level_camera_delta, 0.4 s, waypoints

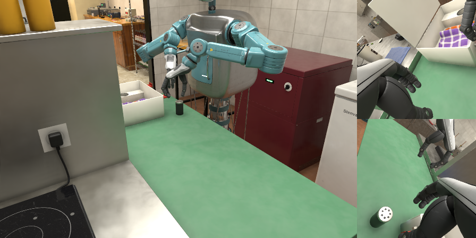R -42 437 1320, 0 100 0, -14 0 -99, 64, tips 15 7 124, 21 86 126, 4 86 126. L -25 417 1113, 0 100 -1, 100 0 1, 45, tips 15 -17 125, 21 -77 126, 4 -76 125. Base. Camera 601, -1 44 90, 100 3 0

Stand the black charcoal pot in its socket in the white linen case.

R527545480501511501501t500500500i500500500m500500500 L500500500500500500501t500500500m500500500 B500500500
